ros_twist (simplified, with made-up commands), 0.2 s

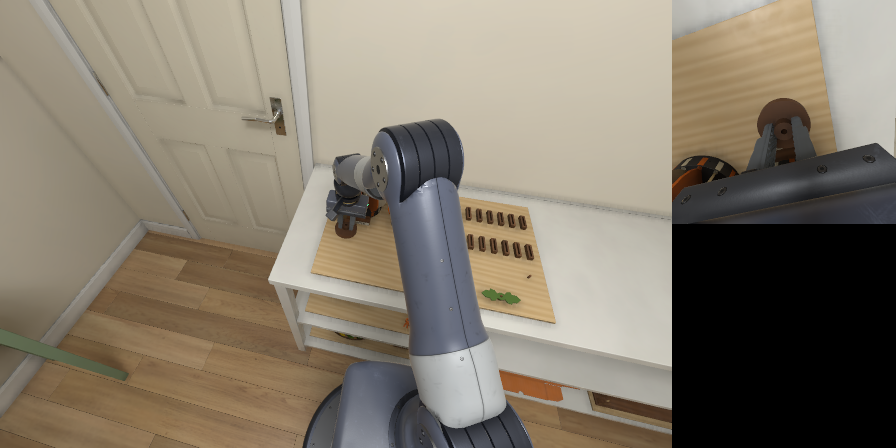R 540 259 902, 1 1 -100, 0 100 1, 22. Base. Camera 15 172 1588, 60 14 -79, 22 -97 0

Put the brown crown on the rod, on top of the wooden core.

twist: {linear: {x: 0.060, y: -0.071, z: 0.202}, angular: {x: 0.00, y: 0.00, z: 0.00}}
gripper: {position: 0.018}
cmd_vel: {linear: {x: 0.000, y: 0.000}, angular: {z: 0.00}}
